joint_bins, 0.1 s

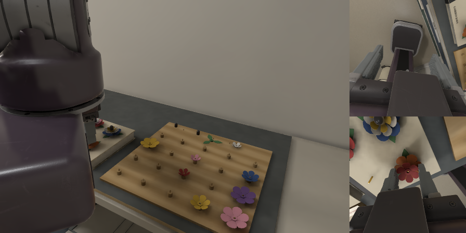R joints 7 21 70 72 0 18 65, 386 -227 86, -1 0 -100, -95 -31 1, 42. L joints -29 23 4 123 0 29 29, 349 29 276, 0 0 -100, 0 -100 0, 94. Torso joints 844. Base. Camera -285 -218 469, 82 -36 -44, -39 -92 4

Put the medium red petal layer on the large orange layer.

128 130 128 127 128 127 128 112 128 128 128 128 128 128 128 255 128 128 128 128
